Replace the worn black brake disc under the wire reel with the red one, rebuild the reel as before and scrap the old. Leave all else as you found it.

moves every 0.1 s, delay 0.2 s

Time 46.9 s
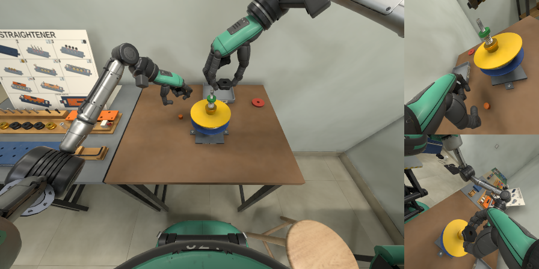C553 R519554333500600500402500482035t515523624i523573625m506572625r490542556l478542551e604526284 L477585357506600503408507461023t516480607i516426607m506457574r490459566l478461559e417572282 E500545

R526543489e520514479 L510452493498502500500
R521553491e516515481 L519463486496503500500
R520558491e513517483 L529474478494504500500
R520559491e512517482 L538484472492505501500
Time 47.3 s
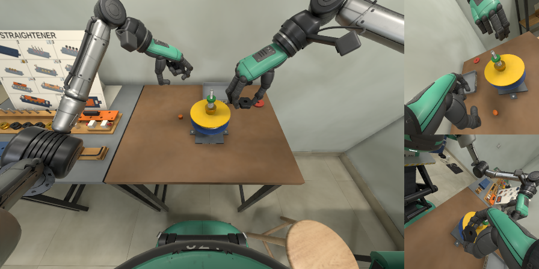C553 R532568327500600500402500482035t515523624i523573625m506572625r490542556l478542551e614531275 L479564355506600501408506462023t516480607i516426607m506457574r490459566l478461559e420563289 E500545

R520559490e509516485 L542493468491506501500
R515553493 L540497470492506500500
R510547495 L534500475493505500500
R504534498 L526504483495503500500
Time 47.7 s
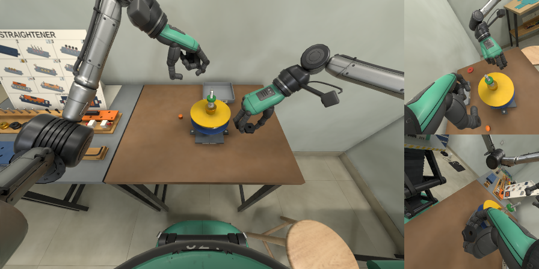C553 R540593324500600499402500482035t515523624i523573625m506572625r490542556l478542551e617538269 L494558344505599490405501469023t516480607i516426607m506457574r490459566l478461559e428562293 E500545

R501523499 L520509490497502500500
R500514500 L515512495
R500510500t501510498i499494499m500496498r500501500 L510512498e500503499
R500505500t500503500i500498500m500499500r500501500 L505508500e497500499
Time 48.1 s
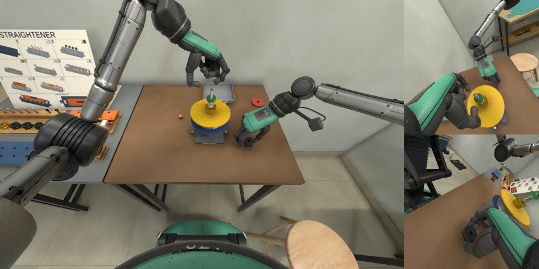C553 R542606323500600499402500482035t515523624i523573625m506572625r490542556l478542551e617542268 L505560337504599484404499473023t516480607i516426607m506457574r490459566l478461559e433563293 E500545

Rt500499500i500501500m500501500r500499500 L501503500
Rt500499500i500501500m500501500r500499500
Rt500499500i500502500m500502500
Rt500498500i500502500m500503500
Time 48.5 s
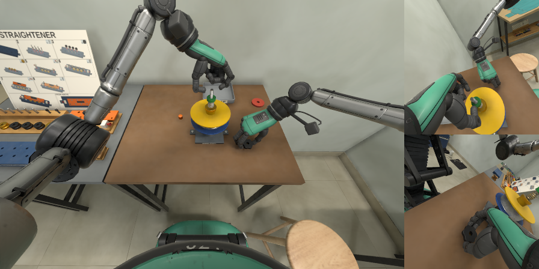C553 R542608323500600500402500482038t515521624i524574625m506573625r490542556l478542551e617542269 L507563337504599484404500473023t516480607i516426607m506457574r490459566l478461559e432564293 E500545

Rt500494500i500506500m500506500r500500501l500499501
Rt500490500i500508500m500509500r500498503l500498504
Ri500506500r500499506l500499503
Rr500499504l501499505
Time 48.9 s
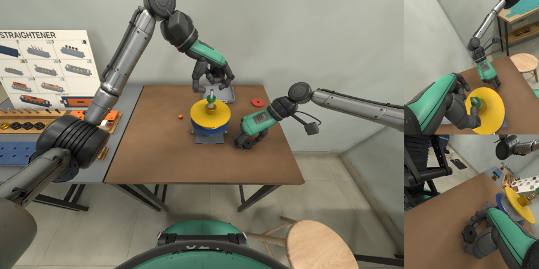C553 R542608323500600500402500482047t515517624i524579625m506578625r490542557l478541552e617542269 L507563337504599484404500473023t516480607i516426607m506457574r490459566l478461559e432564293 E500545

Rm500501500r500500503l501499504
Rr500500502l501499504
R500499499r500500502l500500502
R502494499r500500502
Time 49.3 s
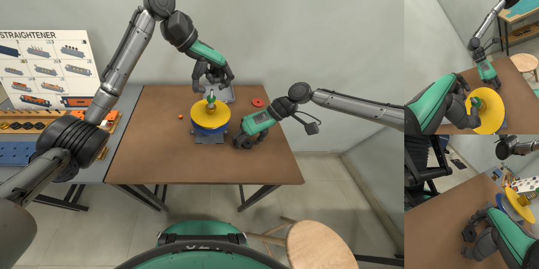C553 R542608323500600500402500482058t515510624i524583625m506584625r490540562l479539558e617542269 L507563337504599484404500473023t516480607i516426607m506457574r490459566l478461559e432564293 E500545

R504486500r500500502l500500501
R507476501r500500502
R509469500
R509472500
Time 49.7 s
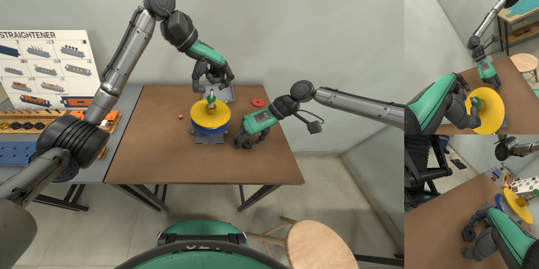C553 R543605323500600500402500482058t515510624i524583625m506584625r490540565l479539559e618541267 L507563337504599484404500473023t516480607i516426607m506457574r490459566l478461559e432564293 E500545

R506480500
R503490500
R501496500
hold
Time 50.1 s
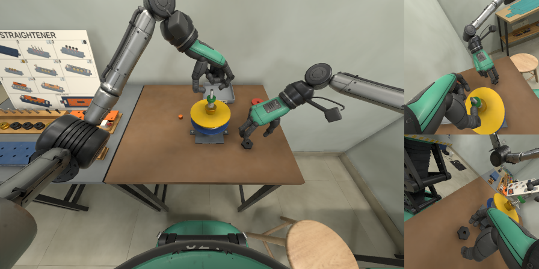C553 R546595323500600500402500482058t515510624i524583625m506584625r490540566l479539560e619538265 L507563337504599484404500473023t516480607i516426607m506457574r490459566l478461559e432564293 E500545

hold
Rt500499500i500502500m500499500
Rt500495501i498507501m499489497
Rt500487501i495515501m499468479
Rt500482500i493518499m500464461
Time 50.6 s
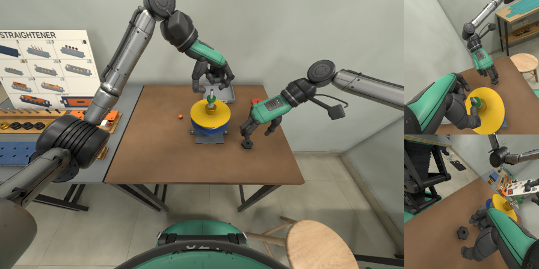C553 R546594323500600500402500482060t515508624i523586626m506580624r490540566l479539560e620538265 L507563337504599484404500473023t516480607i516426607m506457574r490459566l478461559e432564293 E500545

Rt501484498i494514497m500476457
Ri498507498
Rt500496499i498502499
Rm500500496
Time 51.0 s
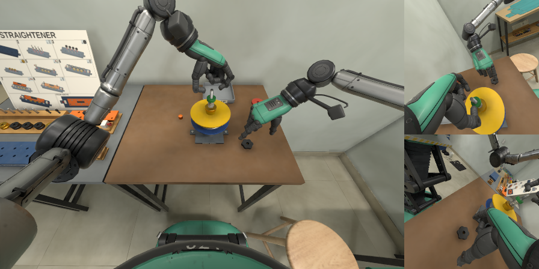C553 R546594323500600500402500482070t515489624i516605624m506544578r490540566l479539560e619538265 L507563337504599484404500473023t516480607i516426607m506457574r490459566l478461559e432564293 E500545

Ri499500500
R500499500499501500500t500505501i500495501 L500502500
R500499501496504499500t500511502i500489502 L500507500
R499498503492509499500t500512501i500488501e497496506 L499512500
R498497506486515499500t500512500i500487500 L499515499
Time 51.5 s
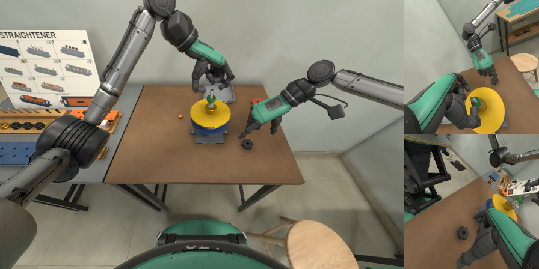C553 R546594323500600499401500483067t515491624i515602625m506544574r490540566l479539560e619538266 L507564337504599484404500473023t516480607i516426607m506457574r490459566l478461559e432564293 E500545

R498495509480521498500t500510500i500488500 L499515500
R498494510475527497500t500511500i500495500 L500513500
R499494511472531497500t500505500i500495500 L500508500t501495500i501505500
R499494511470533497500t500503500
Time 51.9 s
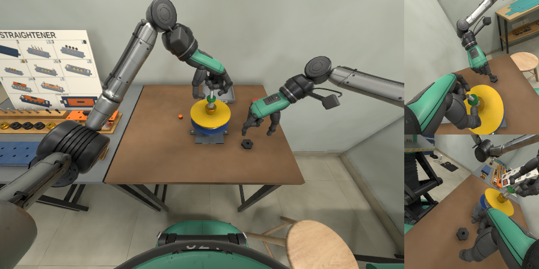C553 R545593325499597476400501506043t515506625i515585625m506544574r490540566l479539560e616538271 L507570337504599484404500473023t516480607i516426607m506457574r490459566l478461559e431567291 E500545

R499494511469533497500t500500499i500498500 Li501505501
R500494510469533497500t500505500i500494500m500500499r500500499l500500499e495497507 Lt500498500i500505501
R500495509469534497500t500499500i500499500m501500500r499500500l501500500 Li500505500
R501495509469534497500t500504500i500495500 Lt500498500i500506500
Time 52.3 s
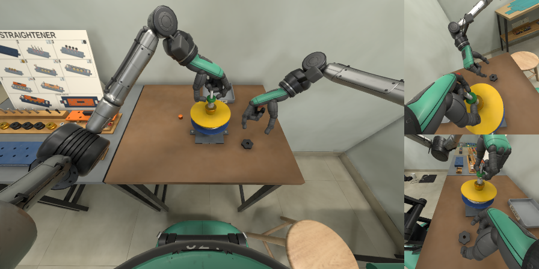C553 R544590328484579441413517547037t515511624i515582625m506544574r490540566l479539560e613538275 L507571337504599484404500473015t517475607i517432608m506457574r490459566l478461559e431568290 E500545

R501496508469533497500t499500500i500502500m500500501r500500501 Lt500497500i500503500
R501495508469533497500t499500500 Lt500500499i500501499
R500495507469533497500t500499500 Lt500498499i501503498m500500499r500500499
R500495506469534497500e507494492 Lt500496498i501506497m500500497r500500497l501499498
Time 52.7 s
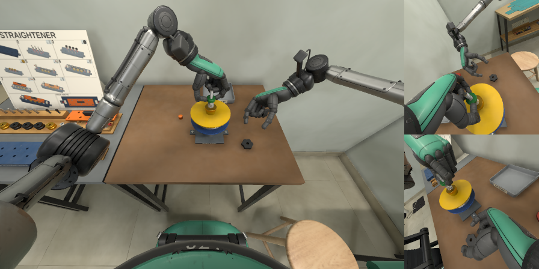C553 R543587331455551427442546567033t515513624i515579625m506544574r490540566l479539560e614538274 L507571337504599484404500473012t517474607i517436609m506457574r490459566l478461559e431568290 E500545

R500495505469534497500 Lt500494498i501507497
R500494504469533497500 Lm500500497r500500497l501499497
R500494503469533497500 L500498499t500494498i501508497m500500497r500500497
R500494503469533497500 L500496499m500500497l500500498
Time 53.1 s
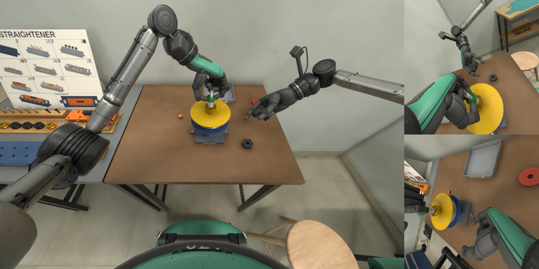C553 R542583334423523440477577559035t515512624i515581625m506544574r490540566l479539560e617535270 L507571337504599484404500473011t517472606i518436608m506457571r490459563l479460557e431567290 E500545

R499494503470532497500 L500493500t501495498m500500497r500500497l500500498
R499494502472529497500 L500489500
R497495502477525498500e505491491 L500483500m500500497r500499497l500499498
R494499501481520498500 L500475500
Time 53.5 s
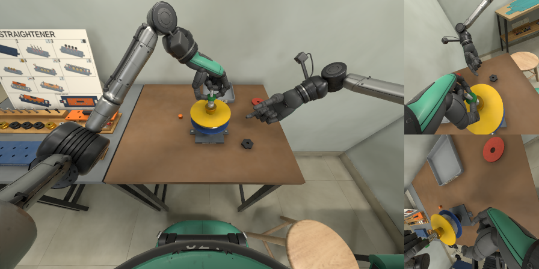C553 R541581337404508474501596527035t515512624i515581625m506544574r490540566l479539560e620533264 L507569337504599484404500473010t517472607i518436608m506457567r490459560l479460554e431566291 E500545

R487506501487514499500 L500474500m500500497r500499498l500499498
R480515500492508499500 L499479500
R477519500 L500487500m500499498r499499498l500499498
R480517500499501500500
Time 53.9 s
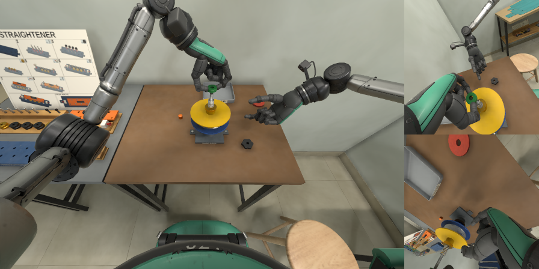C553 R537582338400507497506600502035t515512624i515581625m506544574r490540566l479539560e620532265 L507560337504599484404500473010t518472607i518436608m506457564r490458557l478459552e433562294 E500545

R487511500
hold
hold
hold
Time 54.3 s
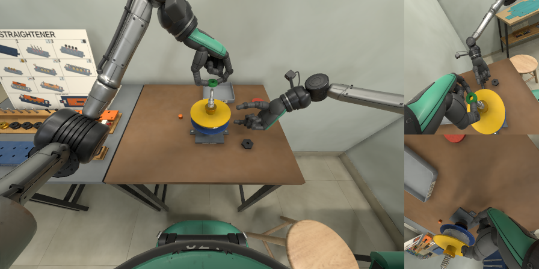C553 R530587338400507499507600500035t515512624i515581625m506544574r490540566l479539560e618533268 L507558337504599484404500473011t518472607i518436608m506456563r490458556l478458551e433561294 E500545

hold
L493500500
L483500500
L468501500
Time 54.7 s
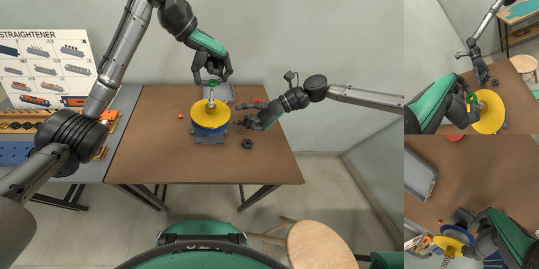C553 R530587338400507499507600500035t515512624i515581625m506544574r490540566l479539560e618533268 L506558337504599484404500473011t518472607i518436608m506456563r490458556l478458551e433561294 E500545

L457504500499500500500
L452511500
L454520500
L462533500500500500500
